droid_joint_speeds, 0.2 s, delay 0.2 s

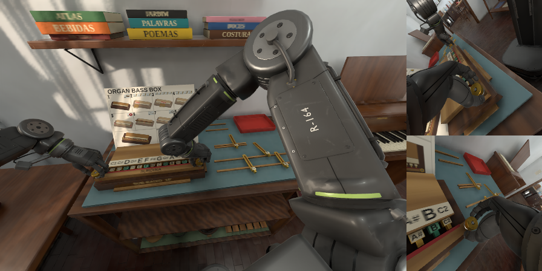R joints 129 13 -141 114 102 -77 158, 451 -159 96, 0 0 -100, 19 -98 0, 34, tips 12 16 104, 20 63 105, 5 63 105, -8 33 55, -18 32 50. L joints 98 38 -111 65 140 -80 -96, 552 204 96, 0 -1 -100, 39 92 -1, 34, tips 13 -16 104, 20 -63 105, 5 -62 105, -8 -34 55, -18 -32 50. Torso joints 620. Base. Head -24 40. Camera 132 -33 520, 70 -31 -64, -41 -91 0

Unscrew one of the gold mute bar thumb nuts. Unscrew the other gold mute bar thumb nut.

[-0.01, 0.01, 0.00, -0.01, 0.00, 0.00, 0.01, 0.58, 0.000, 0.000, 0.000, 0.000, 0.000, 0.000, 0.000, 0.000, 0.000, 0.000, 0.000, 0.000, 0.000, 0.000, 0.000, 0.00, -0.01, 0.00, -0.01, 0.00, 0.00, 0.00, 0.58, 0.000, 0.000, 0.000, 0.000, 0.000, 0.000, 0.000, 0.000, 0.000, 0.000, 0.000, 0.000, 0.000, 0.000, 0.000, 0.000, 0.000, 0.000, 0.00, 0.00, 0.00]
